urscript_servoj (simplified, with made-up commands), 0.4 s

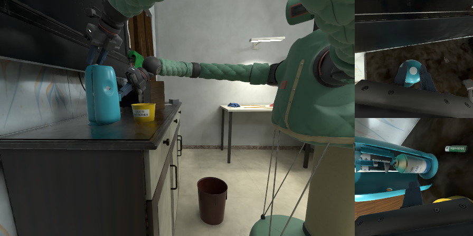R joints 98 23 -96 95 68 -41 -81, 893 160 1060, 53 58 -62, -1 -73 -69, 0. L joints 106 44 -92 92 82 -59 -152, 964 192 1191, 63 -28 -72, -41 -91 0, 28. Torso joints 604. Base. Camera 598 786 1077, 9 -98 -17, -100 -9 -2
right: servoj([1.7124, 0.4009, -1.6810, 1.6524, 1.1850, -0.7071, -1.4157])
right: rq_move(255)
left: servoj([1.8477, 0.7722, -1.6058, 1.6023, 1.4293, -1.0272, -2.6496])
left: rq_move(189)
set_torso([0.604])
set_base([0.000, 0.000, 0.0000])

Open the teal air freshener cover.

right: servoj([1.7727, 0.2506, -1.7841, 1.7226, 0.6448, -0.9664, -1.2523])
left: servoj([1.8385, 0.7641, -1.6153, 1.5949, 1.4365, -1.0364, -2.6507])
set_torso([0.603])
set_base([0.000, 0.000, 0.0001])
